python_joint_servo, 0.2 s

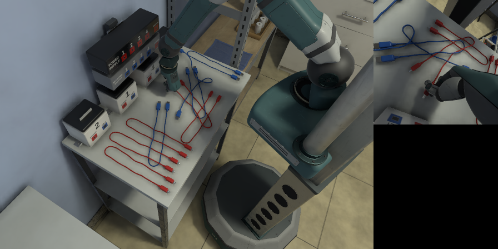R joints -31 47 104 26 -156, 514 241 34, 63 9 -77, -77 -8 -64, 0, tips 45 56 112, 20 46 120, 5 40 64. Torso joints 714. Base. Camera -109 656 841, 42 -38 -82, -61 -79 5
arm.servo_j([-0.542, 0.824, 1.818, 0.450, -2.721])
arm.gripper.move(0.000)
arm.move_thumb(0.045, 0.056, 0.112)
arm.move_index(0.020, 0.046, 0.120)
arm.move_middle(0.005, 0.040, 0.064)
torso.move(0.714)
base.move(0.000, 0.000, 0.000)

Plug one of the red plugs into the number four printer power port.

arm.servo_j([-0.554, 0.843, 1.763, 0.477, -2.813])
arm.move_thumb(0.024, 0.061, 0.113)
arm.move_index(0.020, 0.044, 0.120)
